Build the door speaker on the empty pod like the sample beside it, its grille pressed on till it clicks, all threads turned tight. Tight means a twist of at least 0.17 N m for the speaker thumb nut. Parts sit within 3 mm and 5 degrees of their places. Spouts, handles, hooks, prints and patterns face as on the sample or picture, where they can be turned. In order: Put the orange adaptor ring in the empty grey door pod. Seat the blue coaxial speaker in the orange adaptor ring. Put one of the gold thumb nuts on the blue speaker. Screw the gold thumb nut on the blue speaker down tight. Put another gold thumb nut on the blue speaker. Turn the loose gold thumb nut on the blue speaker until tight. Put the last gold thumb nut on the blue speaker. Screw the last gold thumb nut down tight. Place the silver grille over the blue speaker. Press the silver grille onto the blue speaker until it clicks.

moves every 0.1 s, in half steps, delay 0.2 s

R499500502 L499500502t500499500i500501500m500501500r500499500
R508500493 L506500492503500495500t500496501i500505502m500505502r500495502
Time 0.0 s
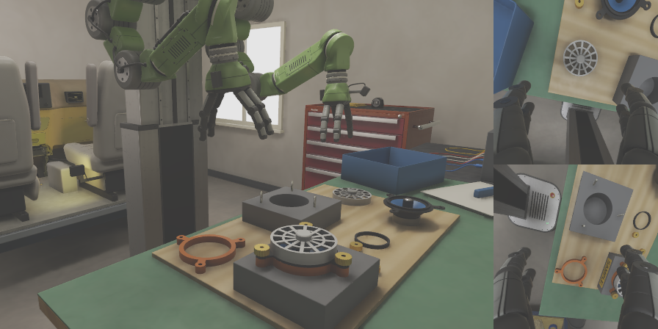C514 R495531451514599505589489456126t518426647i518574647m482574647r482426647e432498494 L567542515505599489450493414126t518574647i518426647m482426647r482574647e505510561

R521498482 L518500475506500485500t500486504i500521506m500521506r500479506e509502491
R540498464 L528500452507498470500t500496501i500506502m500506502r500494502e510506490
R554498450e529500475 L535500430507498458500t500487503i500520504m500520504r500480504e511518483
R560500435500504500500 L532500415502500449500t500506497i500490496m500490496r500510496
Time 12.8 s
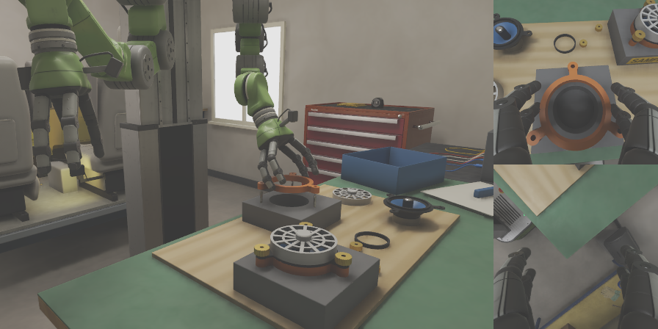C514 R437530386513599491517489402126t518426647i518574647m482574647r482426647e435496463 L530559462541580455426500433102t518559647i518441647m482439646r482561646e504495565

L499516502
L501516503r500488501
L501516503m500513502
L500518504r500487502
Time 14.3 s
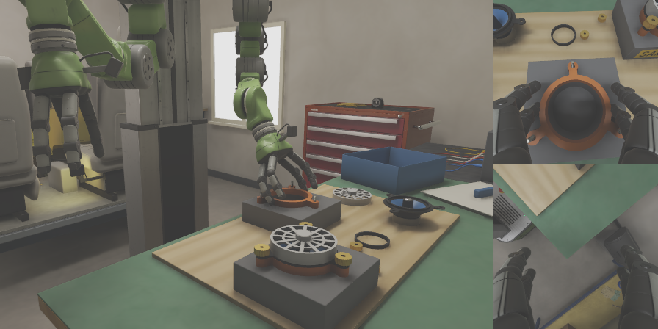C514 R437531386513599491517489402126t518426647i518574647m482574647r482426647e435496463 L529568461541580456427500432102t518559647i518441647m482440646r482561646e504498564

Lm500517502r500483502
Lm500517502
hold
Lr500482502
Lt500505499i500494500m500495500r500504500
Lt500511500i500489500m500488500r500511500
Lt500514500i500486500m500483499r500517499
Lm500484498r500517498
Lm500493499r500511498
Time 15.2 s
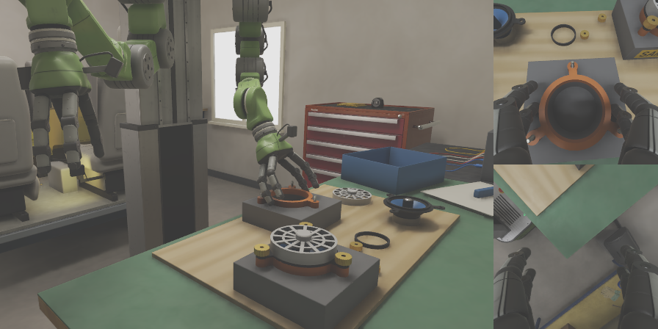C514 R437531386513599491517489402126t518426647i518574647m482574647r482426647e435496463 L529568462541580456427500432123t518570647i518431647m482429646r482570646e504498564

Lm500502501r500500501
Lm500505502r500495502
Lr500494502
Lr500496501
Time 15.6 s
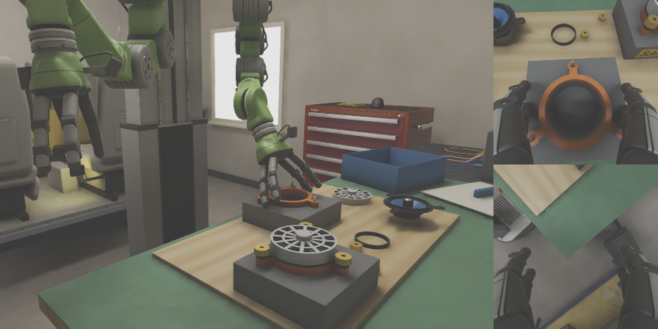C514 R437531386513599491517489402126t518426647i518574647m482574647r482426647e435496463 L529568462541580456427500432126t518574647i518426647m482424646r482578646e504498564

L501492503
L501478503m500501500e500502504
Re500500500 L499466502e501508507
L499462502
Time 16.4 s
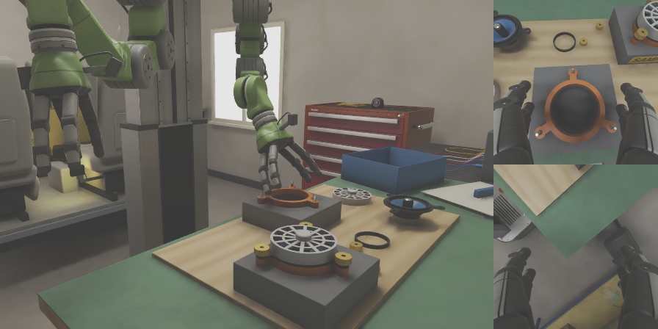C514 R437531386513599491517489402126t518426647i518574647m482574647r482426647e435496463 L529560462541580456427500432126t518574647i518426647m482426647r482574647e504498566

hold
L511490501t500494500i500506500m500506500r500494500
L526480503498498499500t500489500i500511500m500511500r500489500
L554482502497498496500t500489500i500512500m500512500r500489500
L579490501496498495500t500491499i500511499m500511499r500490499
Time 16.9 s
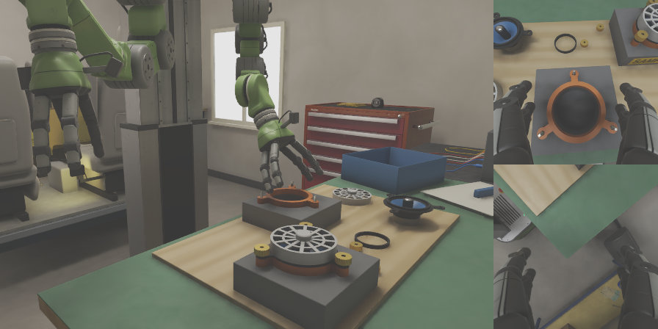C514 R437531386513599491517489402126t518426647i518574647m482574647r482426647e435496463 L532559462541580456427500432120t518568647i518432647m482432647r482568647e504497566

L604496501493496492500t500494500i500511500m500511500r500490500
L620496501491494491500t500494500i500511500m500512500r500489500
L628500503491494491500t500494500i500512500m500512500r500489500
L629498501491496491500t500493500i500512500m500512500r500489500
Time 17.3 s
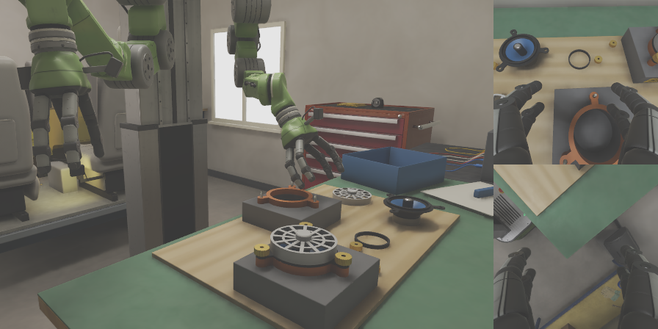C514 R437531386513599491517489402126t518426647i518574647m482574647r482426647e435496463 L555557461546575453429500430094t518557647i518447647m482448647r482554647e503499564

L628500503491496491500t500493500i500512500m500512500r500489500
L625498504491496491500t500492500i500512500m500512500r500489500
L616500503491496491500t500492500i500512500m500512500r500489500
L606500502491496491500t500491500i500512500m500512500r500488500
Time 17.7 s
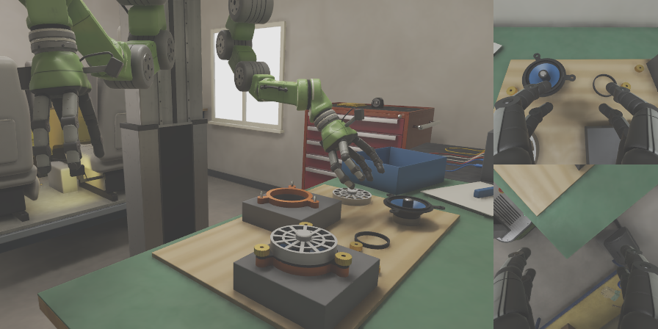C514 R437531386513599491517489402126t518426647i518574647m482574647r482426647e435496463 L578557461551571451430500428074t518550647i518460647m482460647r482542647e507502557

L588504502493496492500t500491500i500512500m500512500r500488500
L569506503t500490500i500505500m500505500r500489500
L546510502497498496500t500488500i500505500m500505500r500494500
L530512503497498496500t500488500r500496500
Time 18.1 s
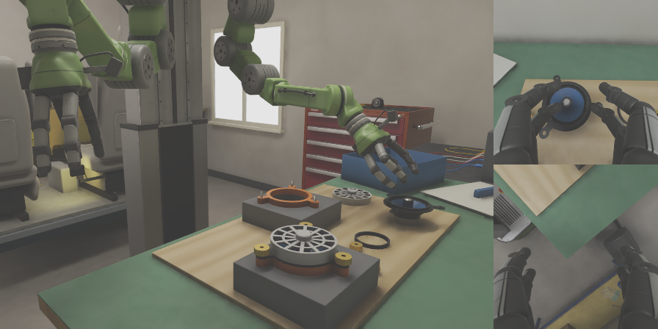C514 R437531386513599491517489402126t518426647i518574647m482574647r482426647e435496464 L597558461555566449432500427050t518538647i518472647m482472647r482529647e513504551

L514510503t500496499i500509498m500509498r500492498
Lt500483494i500527490m500527490r500473490
Lt500498500i500502500m500502500r500498500
Lt500487497i500512496m500511496r500488496
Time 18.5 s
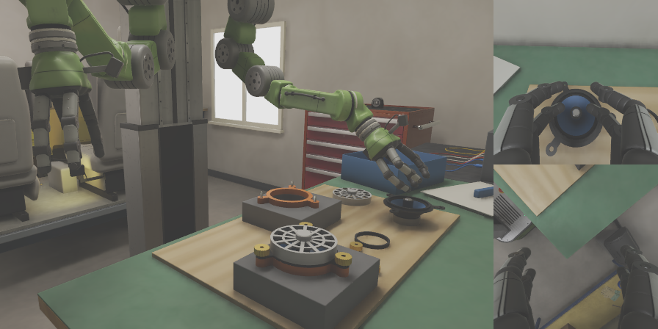C514 R437531386513599491517489402126t518426647i518574647m482574647r482426647e435496464 L601560461557565449433500426029t518527646i518482645m482482645r482518645e515504549

Lt500505503i500485505m500485505r500515505
hold
L497498501t500506502r500512503
hold
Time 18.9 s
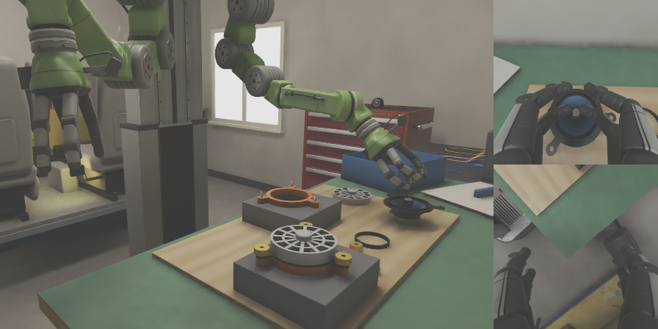C514 R437531386513599491517489402126t518426647i518574647m482574647r482426647e435496464 L601560461557565449433500426026t518523646i518481646m482481646r482520646e515504549

hold
hold
L499508502e504492497
L498518504
L498526504
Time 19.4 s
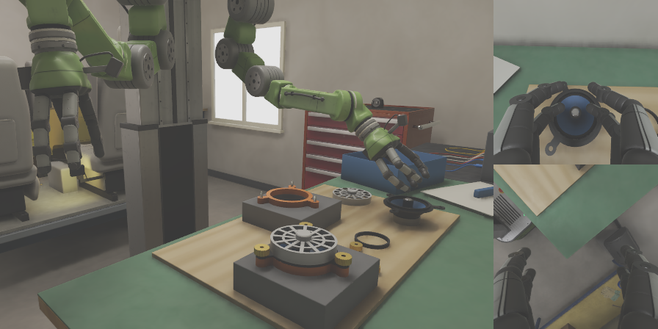C514 R437531386513599491517489402126t518426647i518574647m482574647r482426647e435496464 L601560461557565449433500426033t518525647i518475647m482475647r482525647e515504549

L498532504
L501528503
L501526503
L501518503
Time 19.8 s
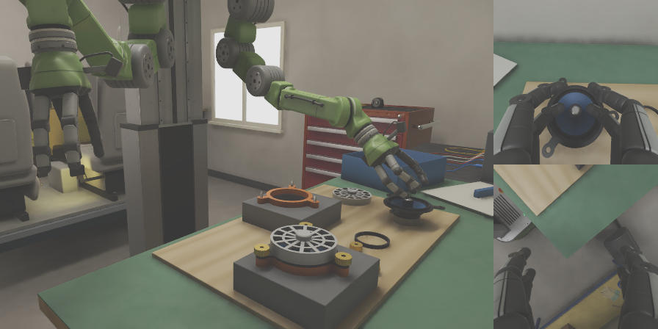C514 R437531386513599491517489402126t518426647i518574647m482574647r482426647e435496464 L601566461557565449433500426033t518525647i518475647m482475647r482525647e516505549

L499514502
L499508502
hold
hold
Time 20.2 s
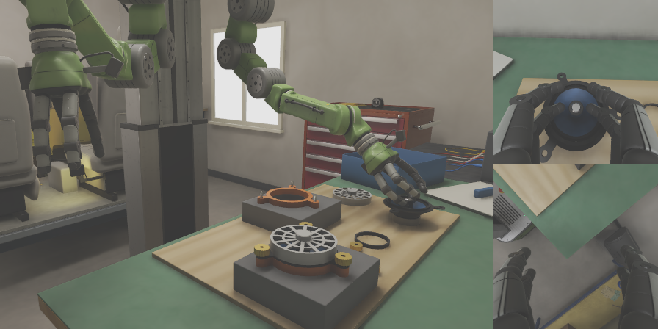C514 R437531386513599491517489402126t518426647i518574647m482574647r482426647e435496464 L601570461557565449433500426033t518525647i518475647m482475647r482525647e516506548

hold
Lm500515500r500486500
Lm500523492r500477492
Lm500523491r500477491
Lm500523490r500477490
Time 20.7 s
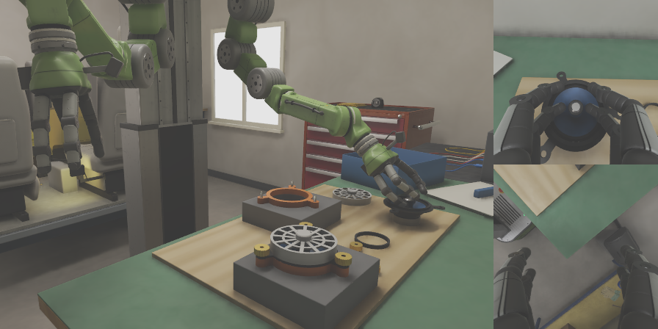C514 R437531386513599491517489402126t518426647i518574647m482574647r482426647e435496464 L601570461557565449433500426033t518525647i518475647m482483647r482518647e516506548

Lm500522490r500478490
Lm500522490
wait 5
L499494502
hold
hold
L499478502
L498458504
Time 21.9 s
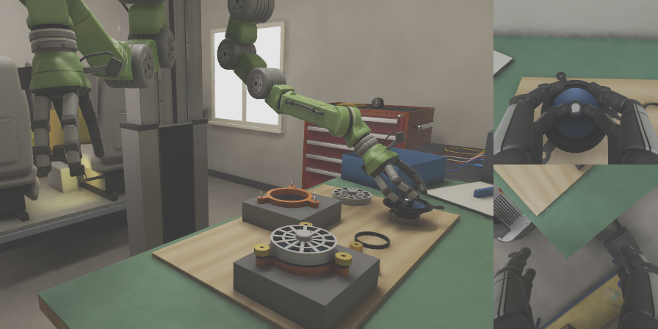C514 R437531386513599491517489402126t518426647i518574647m482574647r482426647e435496464 L601570461557565449433500426033t518525647i518475647m482483646r482517646e516506548

L491436504498502499500
L478424504497504501500
L451422503499508502500
L423430504500512500500
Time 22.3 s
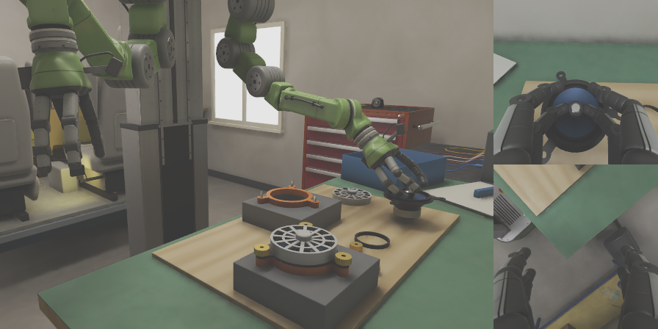C514 R437531386513599492517489402126t518426647i518574647m482574647r482426647e435496464 L600561461556564448432500427033t518525647i518475647m482483646r482517646e514503551

L400452505500518500500
L389472504500520500500
L383490503500522500500
L381496502500522500500
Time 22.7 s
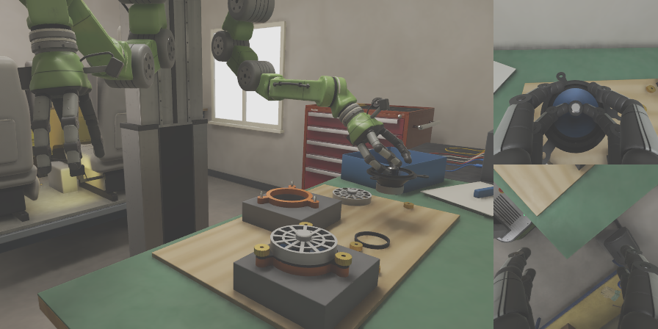C514 R437531386513599492517489402126t518426647i518574647m482574647r482426647e435496464 L581549461550564442424500435034t518525647i518475647m482483646r482517646e505499560

L380500504499522502500
L382500505499520502500
L382502505499520502500
L386504505500522500500
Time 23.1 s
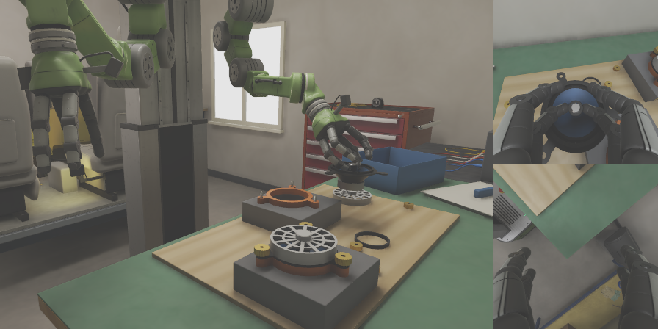C514 R437531386513599492517489402126t518426647i518574647m482574647r482426647e435496464 L560549461542564436417500445034t518525647i518475647m482483646r482517646e499497572

L395512505500520500500
L411520505499516502500
L432530504499512502500
L452534504499510502500
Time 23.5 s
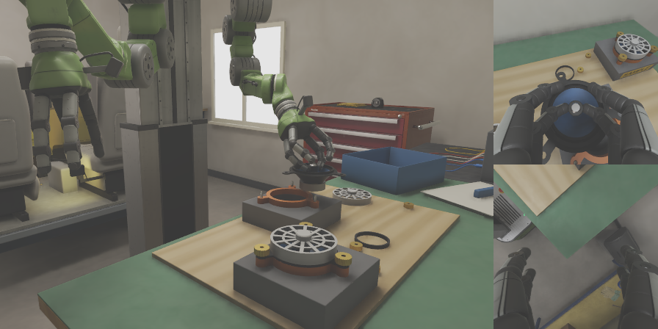C514 R437531386513599492517489402126t518426647i518574647m482574647r482426647e435496464 L537551462534564431410500456034t518525647i518475647m482483646r482517646e500498580

L471532503
L486528504
L494516503500502500500
hold
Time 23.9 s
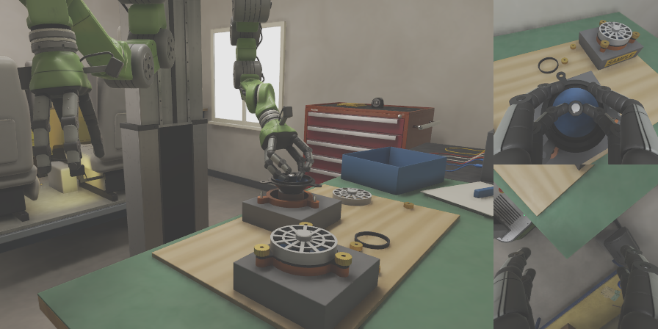C514 R437531386513599491517489402126t518426647i518574647m482574647r482426647e435496464 L529557462530564429408499461034t518525647i518475647m482483646r482517646e502501581

hold
hold
hold
L499500502
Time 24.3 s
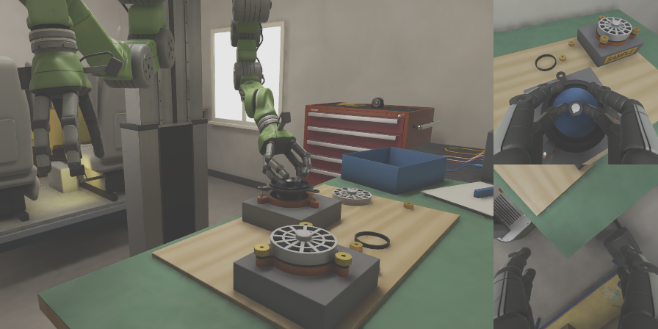C514 R437531386513599491517489402126t518426647i518574647m482574647r482426647e435496464 L528559462529564429408500462034t518525647i518475647m482483646r482517646e502501581

L500504500503500499500
Re500498500 L499508502e500514496
L501508503
L500508504
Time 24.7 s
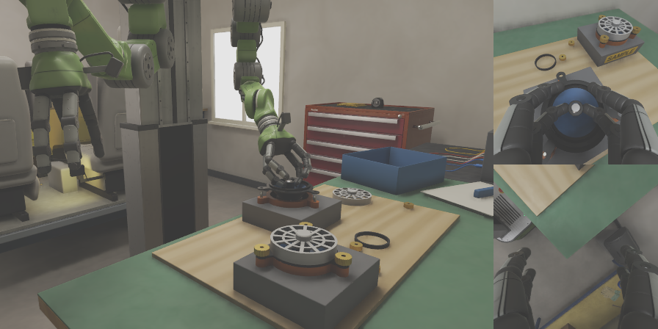C514 R437531386513599491517489402126t518426647i518574647m482574647r482426647e435496464 L529560461529565430408500462034t518525647i518475647m482483646r482517646e502502580

L499506502
L498508504
L498508504
L500508504
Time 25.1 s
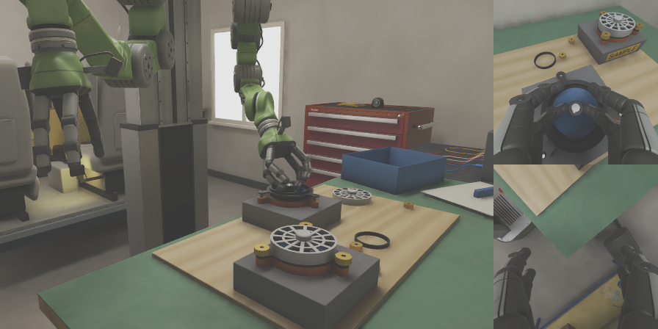C514 R437531386513599491517489402126t518426647i518574647m482574647r482426647e435496464 L529562461529565430408500462034t518525647i518475647m482483646r482517646e502503580

L499506502
L499502502
hold
hold
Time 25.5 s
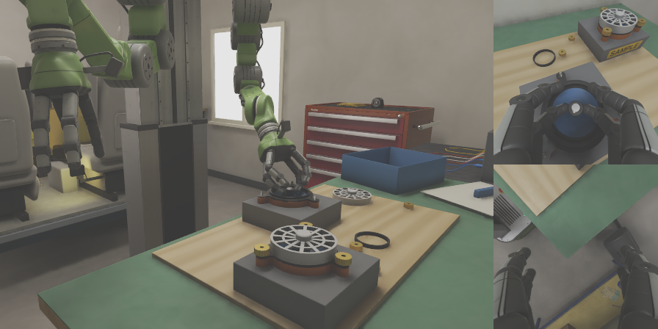C514 R437531386513599491517489402126t518426647i518574647m482574647r482426647e435496464 L529564461529565430408500462034t518525647i518475647m482483646r482517646e502504580

hold
hold
L500498504
L500500504
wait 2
L500502504m500511496r500489496
Lm500501500r500499500
Lt500501500i500499500m500499500r500501500
Lt500502500i500498500m500498500r500501500
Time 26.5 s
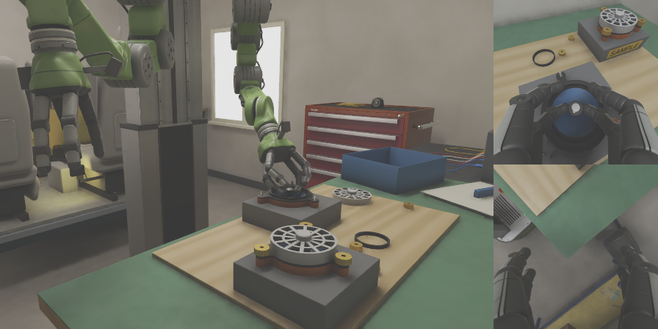C514 R437531386513599491517489402126t518426647i518574647m482574647r482426647e435496464 L529565462529565430408500462034t518525647i518475647m482483646r482519646e502504580

Lt500503500i500497500m500498500r500502500
Lt500503500i500497500m500498500r500502500
L500498500t500501500i500499500
Lt500499500m500497500r500502500
Lt500499500m500494500r500505500
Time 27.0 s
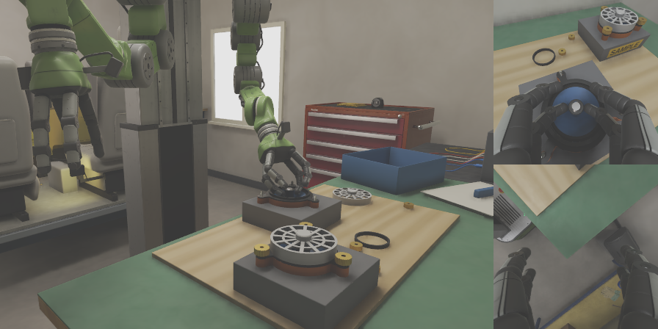C514 R437531386513599491517489402126t518426647i518574647m482574647r482426647e435496464 L529565462529565430408500462040t518528647i518472647m482480646r482521646e502504580

Lm500494500r500505500
hold
Lm500496501r500503501
Lr500503501
L501498503m500497501r500503501
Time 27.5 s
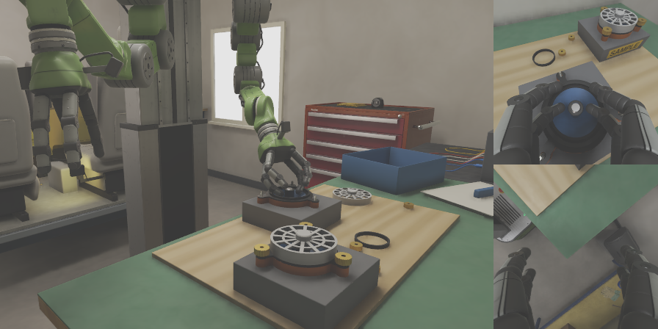C514 R437531386513599491517489402126t518426647i518574647m482574647r482426647e435496464 L529565461529565430408500462039t518527647i518472647m482474646r482525646e502504580

L501494503m500497500r500503500
L499482502r500503500e499504506
Re500500500 L499464502m500499500r500501500e500508509
L501444498m500501500r500499500
L506422494500502500500
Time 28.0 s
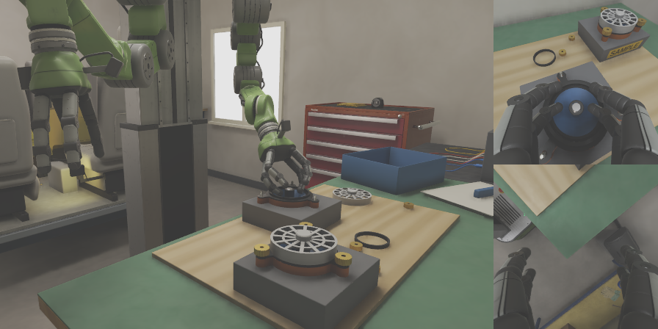C514 R437531386513599492517490402126t518426647i518574647m482574647r482426647e435496464 L528561462529565430408500462039t518527647i518472647m482472647r482528647e502505581

L512410477501508503500
L525404454501518503500
L536418429501528503500
L547448407498536504500
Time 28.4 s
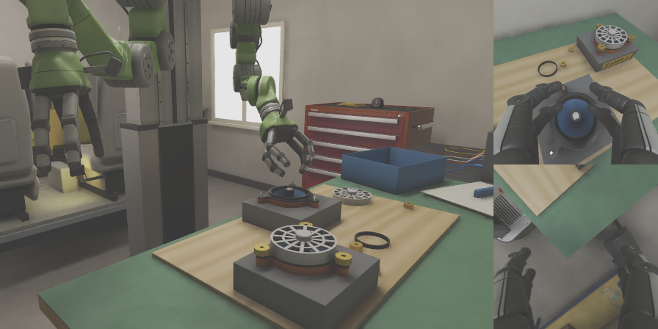C514 R437531387513599491517489402126t518426647i518574647m482574647r482426647e435496464 L530547458526565429406500465039t518527647i518472647m482473647r482527647e501501577

L555476393496540503500
L561490387494544503500
L560498389489544503500
L559498391487542502500
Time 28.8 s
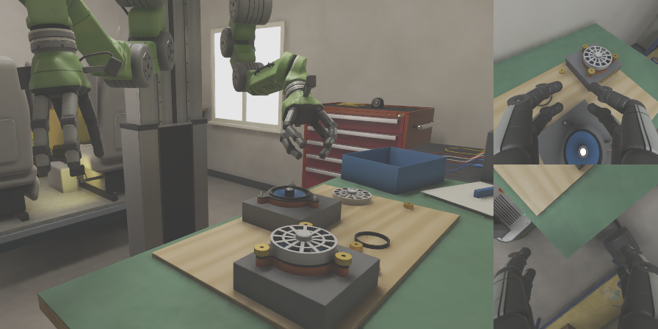C514 R437531386513599491517489402126t518426647i518574647m482574647r482426647e435496464 L539537438506565424400498490039t518527647i518472647m482473647r482527647e508502553

L556500396486538501500
L551498405484536500500
L544502419484530500500
L536502433486524501500
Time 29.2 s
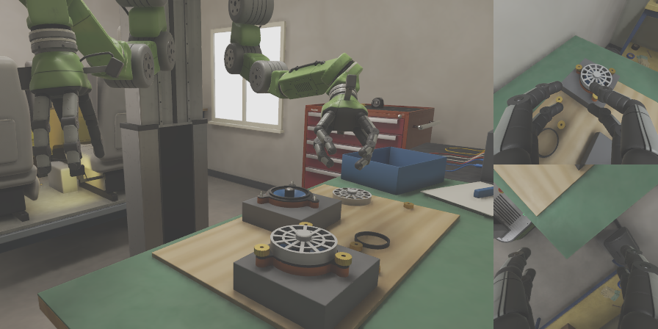C514 R437531386513599491517489402126t518426647i518574647m482574647r482426647e435496464 L551537416482558421402497520039t518527647i518472647m482473647r482527647e524500529

L527506451488516501500
L518506467491512500500
L509508482
L505502496498502499500
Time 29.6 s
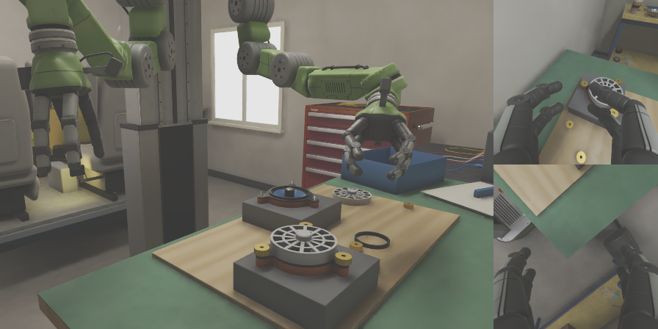C514 R437531386513599491517489402126t518426647i518574647m482574647r482426647e435496464 L557537402468550419407499536039t518527647i518472647m482473647r482527647e535495516

hold
hold
hold
R501502503 L499502502
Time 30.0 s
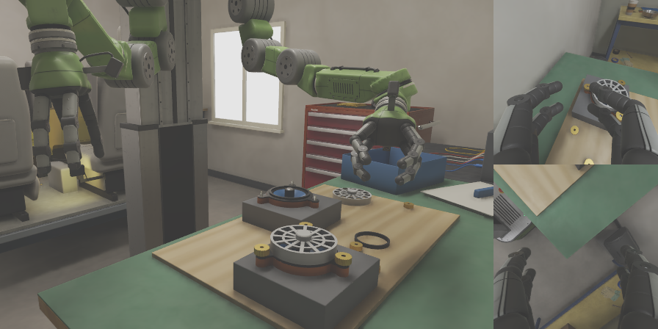C514 R437531386513599491517489402126t518426647i518574647m482574647r482426647e435496464 L558538401467549419408500538039t518527647i518472647m482473647r482527647e536494514

R501512503e501514498 L499512502e501512498
R501526503e501528498 L499526502e501528498
R499540502e501540498 L498542504e501540498
R499550502e500548500 L501550503e502544496
